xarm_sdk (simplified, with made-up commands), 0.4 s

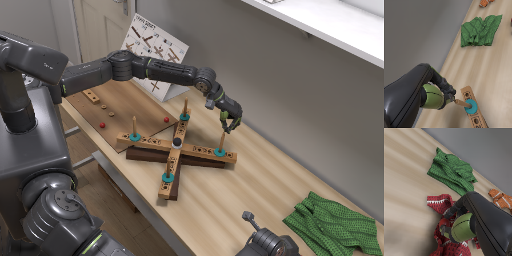R 603 -387 62, 0 0 -100, 100 4 0, 6, tips 15 32 124, 16 61 126, 6 44 68, -10 42 60, -21 40 54. L 659 36 219, 1 -3 -100, -88 48 -2, 0, tips 14 -40 125, 23 -48 125, 7 -50 126, -10 -40 64, -22 -39 58. Base. Camera 74 -659 1023, 39 63 -67, 89 -45 9
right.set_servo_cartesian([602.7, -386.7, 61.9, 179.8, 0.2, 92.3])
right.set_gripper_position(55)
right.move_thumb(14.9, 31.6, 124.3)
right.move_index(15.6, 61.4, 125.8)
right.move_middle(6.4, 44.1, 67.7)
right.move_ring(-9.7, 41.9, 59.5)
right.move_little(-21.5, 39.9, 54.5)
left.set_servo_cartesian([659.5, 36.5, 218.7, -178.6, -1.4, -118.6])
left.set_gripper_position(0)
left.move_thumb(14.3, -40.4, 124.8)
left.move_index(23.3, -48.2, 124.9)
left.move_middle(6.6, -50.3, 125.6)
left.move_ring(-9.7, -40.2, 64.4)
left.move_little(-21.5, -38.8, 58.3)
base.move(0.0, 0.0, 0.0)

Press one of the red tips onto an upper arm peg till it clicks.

right.set_servo_cartesian([582.9, -302.4, 77.4, 174.6, -0.9, 102.3])
right.set_gripper_position(0)
right.move_thumb(15.2, 36.7, 123.1)
right.move_index(16.1, 56.3, 124.6)
right.move_middle(6.4, 44.2, 67.9)
right.move_ring(-9.8, 41.9, 58.7)
right.move_little(-21.2, 39.9, 54.6)
left.set_servo_cartesian([659.2, 36.9, 218.9, -178.6, -1.4, -118.6])
left.set_gripper_position(5)
left.move_thumb(14.3, -43.9, 123.8)
left.move_index(23.9, -49.8, 125.0)
left.move_middle(6.5, -49.2, 125.1)
left.move_ring(-9.7, -40.3, 64.5)
left.move_little(-21.2, -39.3, 57.9)
base.move(0.0, -0.1, 0.0)
